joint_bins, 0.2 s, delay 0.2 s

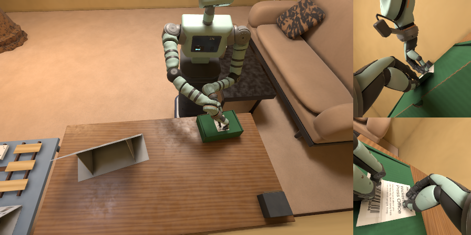R joints 79 15 -70 52 96 -46 -3, 594 100 859, 4 8 -100, 47 88 9, 9, tips 13 28 105, 18 50 105, 4 50 105. L joints 23 9 -46 102 -33 -95 102, 509 87 865, 67 25 -70, -66 -26 -71, 0, tips 13 -34 104, 18 -40 103, 2 -44 105. Torso joints 240. Base. Camera 1111 -214 1769, -54 2 -84, 1 100 2

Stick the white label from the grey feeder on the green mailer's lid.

128 131 126 135 125 128 134 29 128 128 128 128 128 128 128 128 128 128 128 128 128 128 128 128 0 128 128 128 128 128 128 128 128 128 128 128 128 128
